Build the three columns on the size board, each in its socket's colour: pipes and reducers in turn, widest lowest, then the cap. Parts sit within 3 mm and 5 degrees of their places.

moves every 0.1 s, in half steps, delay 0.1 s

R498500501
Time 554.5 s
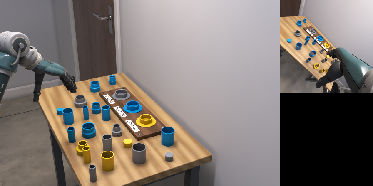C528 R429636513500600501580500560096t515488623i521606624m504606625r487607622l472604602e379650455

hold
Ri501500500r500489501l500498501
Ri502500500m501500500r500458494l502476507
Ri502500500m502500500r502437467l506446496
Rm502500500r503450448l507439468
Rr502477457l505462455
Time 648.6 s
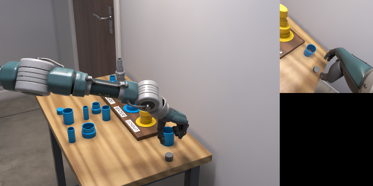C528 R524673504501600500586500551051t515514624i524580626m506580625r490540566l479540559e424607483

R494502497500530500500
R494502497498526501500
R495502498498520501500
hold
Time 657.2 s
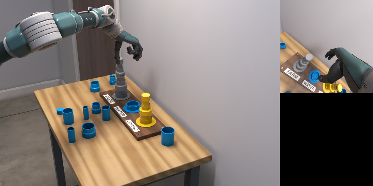C528 R488641594501600500585500552069t515505624i524589625m506589626r490540565l479538559e425584509

R550528404500506500500
R550528404500506500500
R550528404500506500500
R550528404499506498500
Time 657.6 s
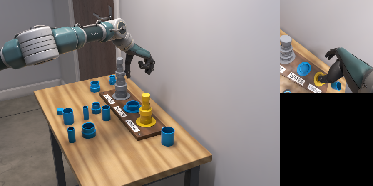C528 R499648573500600500588500548070t515504624i524589625m506589625r490541566l479539559e425591497

R548532405499506498500
R547536408500506500500
R546542410500506500500
R545550411499508498500
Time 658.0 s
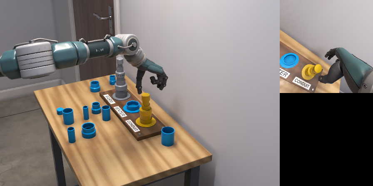C528 R510655553500600500589500545070t515504624i524589625m506589625r490541566l479539559e424598489

R542558415499508498500
R540564419500506500500e508526502
R535560431500504500500e509516513
R526548447499504498500e513514516
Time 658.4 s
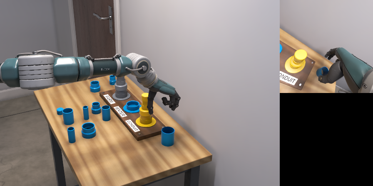C528 R519667535500600500592500540070t515504624i524589625m506589625r490541566l479539559e425605486

R515530469499504498500e509512513
R504514486
hold
hold
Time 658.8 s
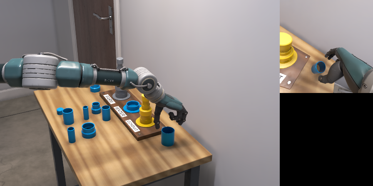C528 R524674528500600499592500538070t515504624i524589625m506589625r490541566l479539559e426606489

hold
hold
R494496501
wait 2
R495498503
hold
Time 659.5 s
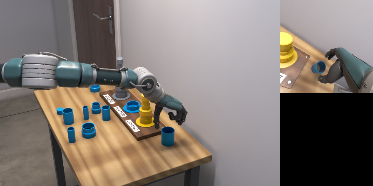C528 R524674528500600499592500538070t515504624i524589625m506589625r490541566l479539559e426606488

hold
R497518502t500506500i500494500m500494500
R495538503t500512500i500488500m500489500
R495546503t500512500i500488500m500488500e510510517
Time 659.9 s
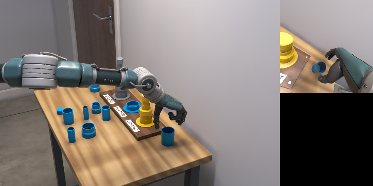C528 R524675528500600499592500538067t515505624i524588625m506588626r490541566l479539559e427606489

R495538503t500511500i500489500m500489500
R495520503t500503500i500498500m500498499
Rt501513498i499494499m500494498r500500498l500501499
R496500500t502524494i498489498m500489496r500500497l501500497
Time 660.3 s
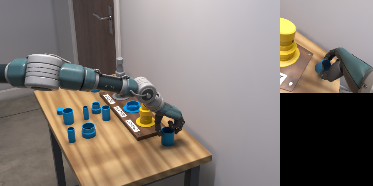C528 R524683529500600499592500538044t515517625i524575625m506576626r490541566l479539559e428608491

Rt502529492i498486497m500486496l501501497
Rt502526493r500500497
Rt501526493i499484497m500485496r500500497l501500498
Rt501524494i499486498m500486497l500500498
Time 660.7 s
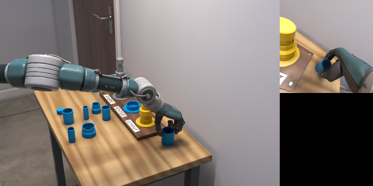C528 R524684529500600499592500538040t516520624i524575625m506575625r490541562l479540556e428608491

Rt501522495i499487498m500487497r500500497l500500498
Rt501519496i498490498m500490498l500500498
Rt501515497i499492498m500492498r500501497l500501498
R496494500t500512498i499494499m500494499l500501498
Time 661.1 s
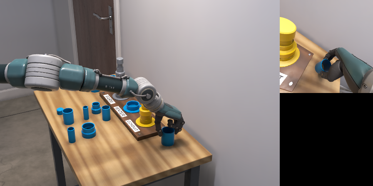C528 R524684529501600499592500538040t515519624i524574625m506575625r490540559l479540553e428608491

R492470502t500511498r500501498
R483442502r500501498l500501499
R449434510500498500500
R410446515500496500500t501513498i499493499m500493498r499501499l500501499
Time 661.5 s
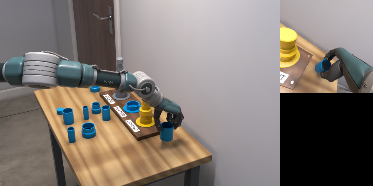C528 R522676529501600499592500538041t515519624i524574625m506575625r490542556l478541551e427605489

R387466519500492500500m500492498r499501499
R379482521501490502500
R378492524501488502500t501514498e449504432
R380494532501488502500e452506442
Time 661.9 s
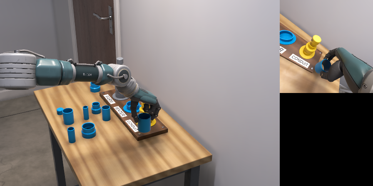C528 R499670532501600500590500543041t515518624i524574625m506575625r490543556l478542551e416599475

R394494552500488500500e473498472
R413496571498490501500e496482505
R452496591498490501500e525462545
R489496604499490503500e545452580
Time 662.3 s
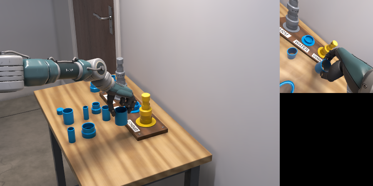C528 R480670544501600499587499550041t515518624i524574625m506575625r490543556l478542551e409597468

R518496611501490502500t501513498i499494499m500494499e554456602
R532496612501490502500
R539494608502490499500
R539494604502490499500
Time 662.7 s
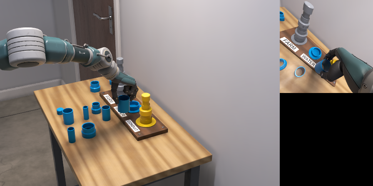C528 R484669567500600499583501556041t515518624i524574625m506575626r490543556l478542551e419588488

R533494585502492499500
R524494564502494499500
R511494533
R501496511
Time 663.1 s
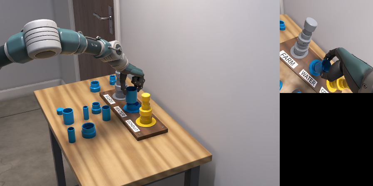C528 R491669584499600499579501561041t515518624i524574625m506575626r490543556l478542551e426588506

hold
Rt501512498
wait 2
R500498500
hold
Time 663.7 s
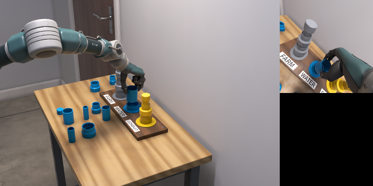C528 R491669584500600500579500561041t515518624i524574625m506575626r490543556l478542551e427588507

R499498498
hold
hold
hold
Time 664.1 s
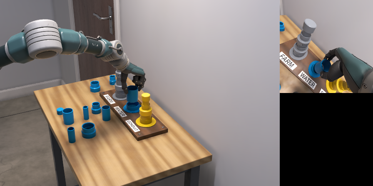C528 R491669584500600500579500561041t515518624i524574625m506575626r490543556l478542551e427588507

R499510503
R501522502
R501524502
R498516501
R496512500
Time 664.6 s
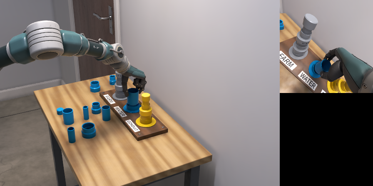C528 R492672584500600500579500561041t515518624i524574625m506575626r490543556l478542551e428590508

R496512500
R496514500
R496516500
R494516501
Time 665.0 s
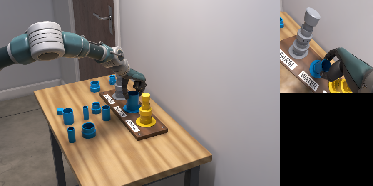C528 R492675584500600500579500561041t515518624i524574625m506575626r490543556l478542551e428591509

R496516500
R496510500
hold
hold
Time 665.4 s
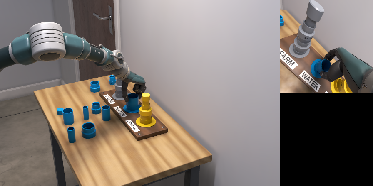C528 R492678585500600500579500561041t515518624i524574625m506574626r490543556l478542551e429591510

hold
Rt500506499i499497499m500497499
R497500499t500501500i500500501m500499500
Rt500499500i500501500m500501500
Rt500499500i500502500m500502500
Rt500498500i500502500m500503500
Rt500497500i500503500m500503500
Rt500492500i500508500m500508500r500499504l500499503
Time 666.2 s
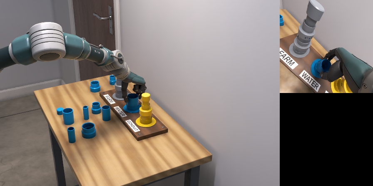C528 R492678584500600500579500561046t515516624i524576625m506577626r490543556l478542551e429591510

Ri500508500m500508500r500499503
Rr500498507l501498506
Rm501502500r500499504l501499503
Rl500500503
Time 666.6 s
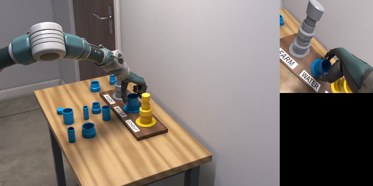C528 R492678584500600500579500561061t515509625i524585626m506585626r490541560l478540554e429591510

R497496502r500500502l500500502
hold
R496498500r500500502
Rr500500502l501500501
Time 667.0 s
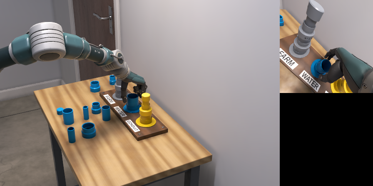C528 R492678585500600500579500561062t515508624i524585626m507585626r490541564l478540558e429591510

hold
R496486500t500496500i499505500m500505500l501500501
R496462500r500500501
R481448486500498500500l500499501
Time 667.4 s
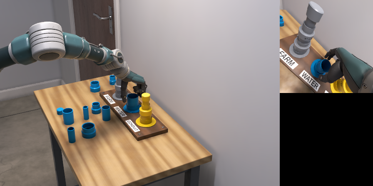C528 R491676584500600500579500561067t515506625i524588626m507588626r490541565l479540559e429591509

R454452462500494500500i500501500m500501500
R434470438500488500500
R424490428500484500500
R423506426500482500500
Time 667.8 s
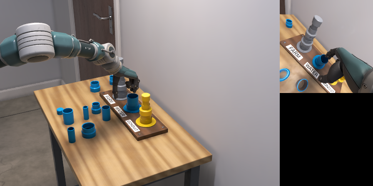C528 R482668575500600500576500565071t515504625i523590626m507590626r490540566l478539560e423588497

R421514427500480500500e458542395
R426514433500480500500
R434512443500484500500
R441510448498486501500e456602412
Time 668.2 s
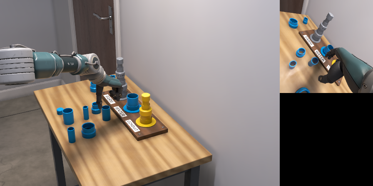C528 R467671560501600500567499575071t515504625i523590626m507590626r490540566l478539560e414595475

R454508459498488501500e461660421
R468506474500490500500e473702455
R475504484500492500500e478670485
R479504482498494501500e478612498
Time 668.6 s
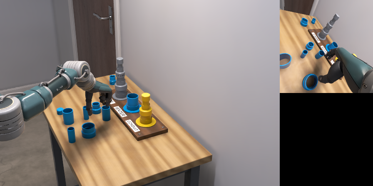C528 R459673553501600501561499579071t515504625i523590626m507590626r490540566l478539560e407626460

R479502479497496499500
R478504478500496500500
R478504478500496500500
R476504477498494501500
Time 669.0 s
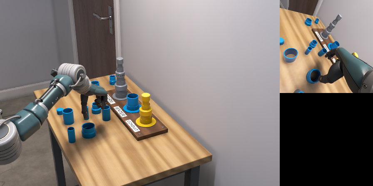C528 R455674548500600501558499582071t515504625i523590626m507590626r490540566l478539560e402645459

R470504471498492501500
R472504474500492500500
R483502486
hold
